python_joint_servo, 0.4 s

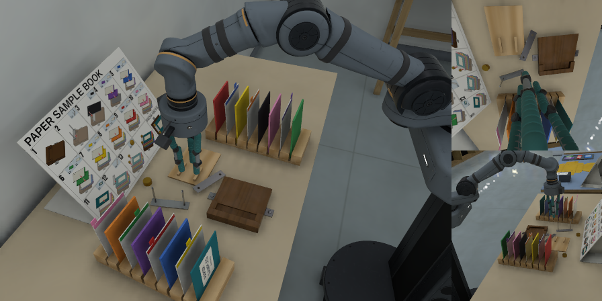R joints -16 8 55 62 -21 75 52, 686 102 143, 0 -1 -100, -91 -42 1, 28. Torso joints 851. Base. Camera 514 709 832, 9 -69 -72, -99 -13 0
arm.servo_j([-0.274, 0.145, 0.965, 1.078, -0.372, 1.302, 0.903])
arm.gripper.move(0.028)
torso.move(0.851)
base.move(0.000, 0.000, 0.000)

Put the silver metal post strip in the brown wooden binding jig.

arm.servo_j([-0.287, 0.120, 1.136, 0.888, -0.373, 1.307, 1.032])
